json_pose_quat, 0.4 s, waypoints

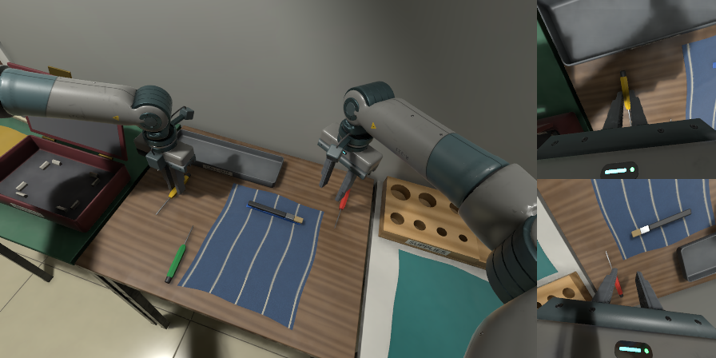R 724 -201 78, 0 0 -100, 49 87 0, 43. L 620 191 15, 0 0 -100, -8 -100 0, 14. Base. Camera 265 -151 639, 60 15 -79, 33 -94 7
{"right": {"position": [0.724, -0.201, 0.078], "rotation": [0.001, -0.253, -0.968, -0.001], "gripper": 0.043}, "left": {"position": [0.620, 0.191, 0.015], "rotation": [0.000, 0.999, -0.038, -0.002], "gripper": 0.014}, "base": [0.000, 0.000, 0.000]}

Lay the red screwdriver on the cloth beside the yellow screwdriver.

{"right": {"position": [0.754, -0.248, 0.047], "rotation": [-0.001, -0.044, -0.999, -0.001]}, "left": {"position": [0.620, 0.190, 0.014], "rotation": [-0.001, 0.999, -0.037, -0.002], "gripper": 0.000}}
